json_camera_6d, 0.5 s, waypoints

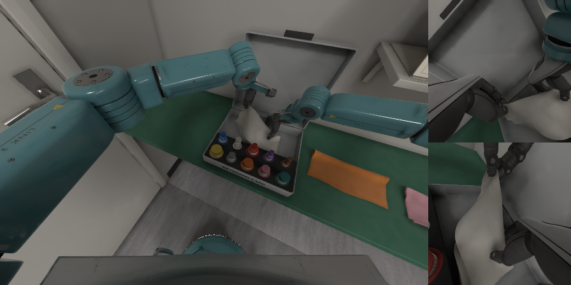R 224 -31 591, -11 75 65, -5 -66 75, 8, tips 15 36 125, 21 58 126, 4 60 126. L 124 -142 537, 1 56 83, -43 75 -50, 0, tips 16 -42 123, 22 -55 125, 4 -51 124. Base. Camera 489, 0 -59 -81
{"right": {"position": [0.224, -0.031, 0.591], "rotation": [-0.992, -0.055, -0.112, -0.048, -0.660, 0.750], "gripper": 0.008, "thumb": [0.015, 0.036, 0.125], "index": [0.021, 0.058, 0.126], "middle": [0.004, 0.060, 0.126]}, "left": {"position": [0.124, -0.142, 0.537], "rotation": [0.901, 0.353, -0.252, -0.434, 0.746, -0.505], "gripper": 0.000, "thumb": [0.016, -0.042, 0.123], "index": [0.022, -0.055, 0.125], "middle": [0.004, -0.051, 0.124]}, "base": [0.000, 0.000, 0.000]}

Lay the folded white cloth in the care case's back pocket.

{"right": {"position": [0.224, -0.034, 0.593], "rotation": [-0.992, -0.055, -0.113, -0.049, -0.661, 0.749], "gripper": 0.000, "thumb": [0.015, 0.046, 0.124], "index": [0.021, 0.046, 0.125], "middle": [0.004, 0.049, 0.126]}, "left": {"position": [0.124, -0.142, 0.537], "rotation": [0.901, 0.353, -0.252, -0.434, 0.746, -0.505], "gripper": 0.000, "thumb": [0.017, -0.059, 0.116], "index": [0.020, -0.043, 0.120], "middle": [0.004, -0.047, 0.122]}, "base": [0.000, 0.000, 0.000]}
